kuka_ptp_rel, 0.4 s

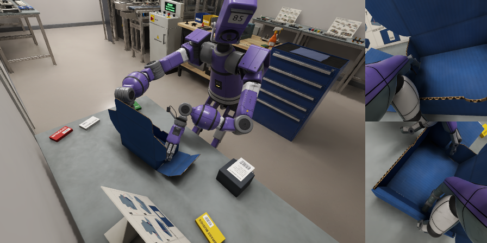R joints 99 16 -64 45 73 -84 -68, 634 -141 60, 6 -41 -91, 0 91 -41, 6, tips 17 32 123, 19 64 124, 7 43 69, -10 41 61. L joints 73 23 -62 101 15 -92 89, 549 50 20, 5 -17 -98, -89 -46 3, 96, tips 15 37 105, 21 -130 107, 4 -130 108, -13 -131 104. Torso joints 410. Base. Camera 1041 478 739, -63 -45 -63, -65 76 10

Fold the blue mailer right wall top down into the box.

R: PTP_REL {A1 -0.04, A2 0.30, A3 0.00, A4 0.31, A5 -0.06, A6 -0.09, A7 0.04}
R: GRIP(0.0)
R: SET_thumb({thumb_x 0.8, thumb_y 2.1, thumb_z -1.0})
R: SET_index({index_x 0.4, index_y -1.4, index_z -0.3})
R: SET_middle({middle_x 0.1, middle_y 0.0, middle_z -4.4})
R: SET_ring({ring_x 0.0, ring_y 1.6, ring_z -3.6})
